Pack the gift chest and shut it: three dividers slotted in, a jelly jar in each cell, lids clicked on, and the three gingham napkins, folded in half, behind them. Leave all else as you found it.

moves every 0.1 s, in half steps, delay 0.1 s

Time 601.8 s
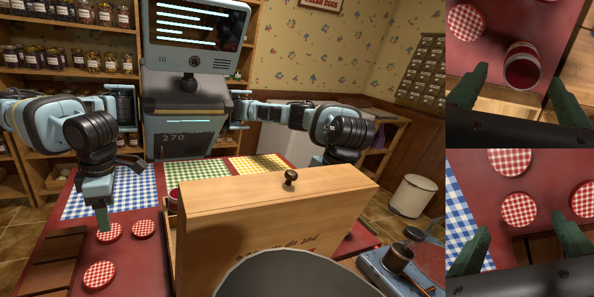C527 R442605346500600500533500406076e374557381 L573595359500600501533501406075e579556434

L499506499
L498514496
L497526494499500499500
L497536494
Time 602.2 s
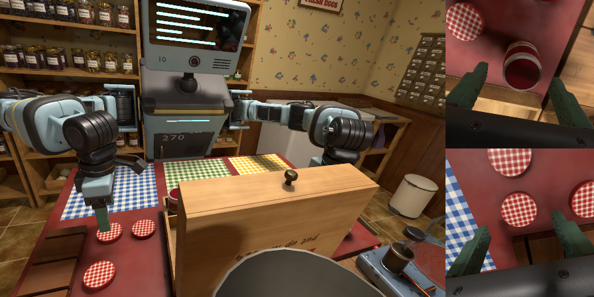C527 R442605346500600500533500406076e374557381 L573597358500600500533500406075e579557434

L500540497
L500538500
L500530500
L500520500
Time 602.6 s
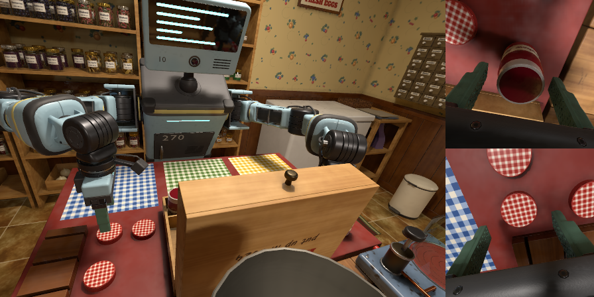C527 R442605346500600500533500406076e374557381 L573605358500600500533500406075e580561434

L500510500
hold
hold
hold
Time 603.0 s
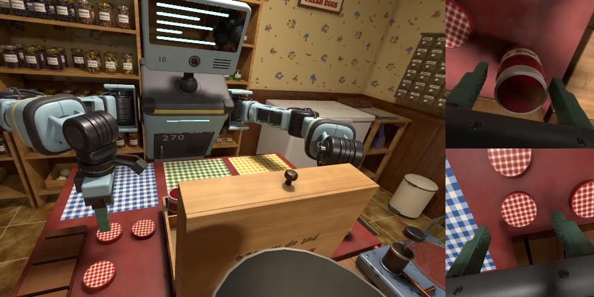C527 R442605346500600500533500406076e374557381 L573608358500600500533500406075e580562434

L500500500499500501460
hold
hold
hold
hold
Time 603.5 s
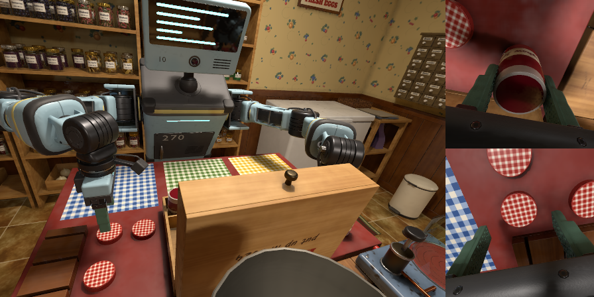C527 R442605346500600500533500406076e374557381 L573608358500600499533499406052e581563435

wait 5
L499490501
L499476501
L499460499
L499446499
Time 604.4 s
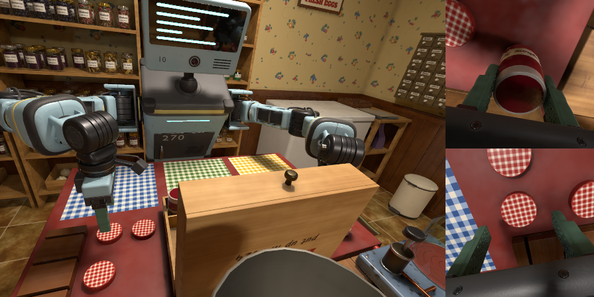C527 R442605346500600500533500406076e374557381 L573606358500600499533499406052e581562435

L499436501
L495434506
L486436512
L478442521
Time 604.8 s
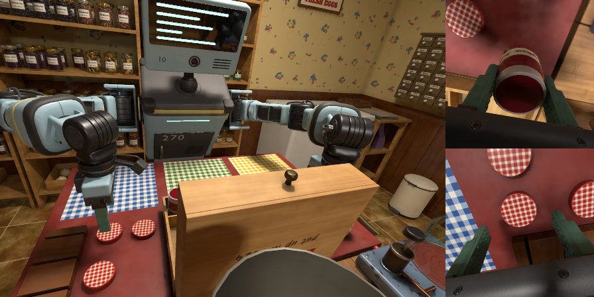C527 R442605346500600500533500406076e374557381 L572591358500600499533499406052e578554434

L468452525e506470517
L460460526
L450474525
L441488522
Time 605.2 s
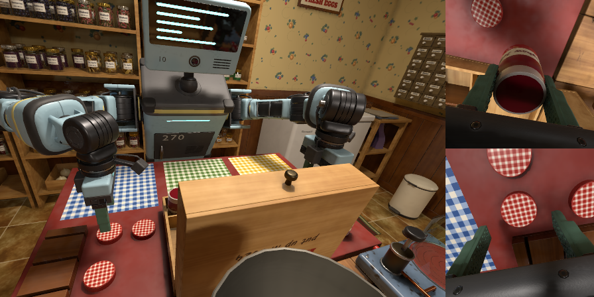C527 R442605346500600500533500406076e374557381 L565582363500600499533499406052e579549437

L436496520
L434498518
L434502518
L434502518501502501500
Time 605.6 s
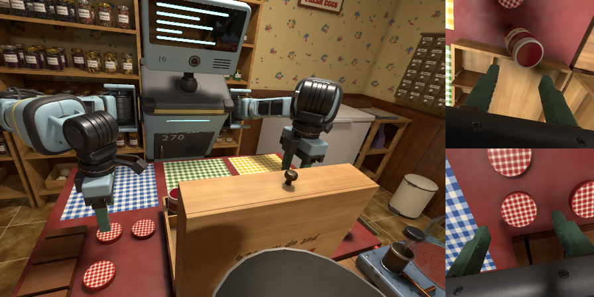C527 R442605346500600500533500406076e374557381 L550581368500600499533499406036e579548437

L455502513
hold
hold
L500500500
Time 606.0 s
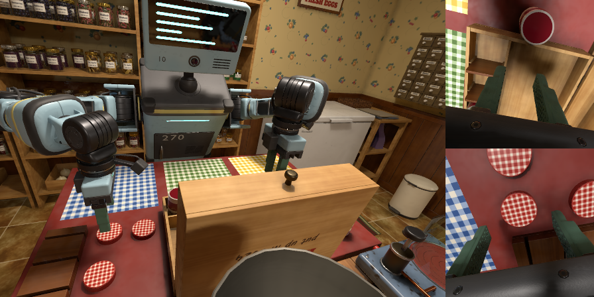C527 R441605346500600500533500406076e374557381 L542581370500600499533499405035e578548436

hold
L501500499500500500540
L508504500
L518510501
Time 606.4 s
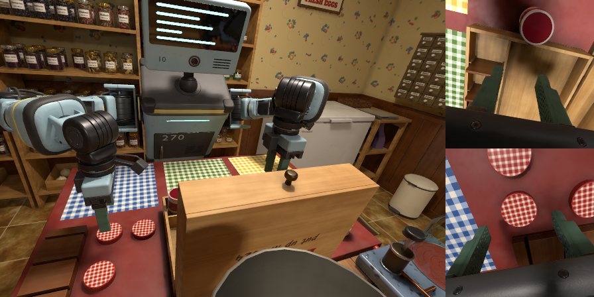C527 R441605346500600500533500406076e374557381 L542581370500600499533499405048e578548436

L533518500
L544526500
L545534501501500499500
L540542501
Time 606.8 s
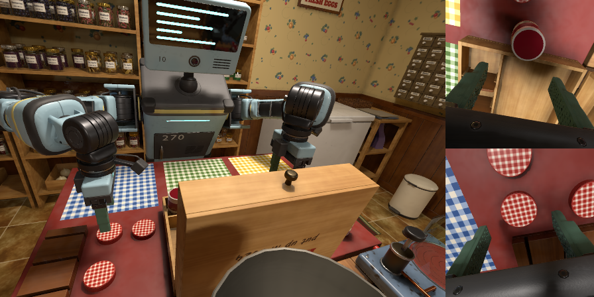C527 R442605346500600500533500406076e374557381 L550586370500600500533500405075e581551438

L527552500
L513560501
L504558501
L501552501
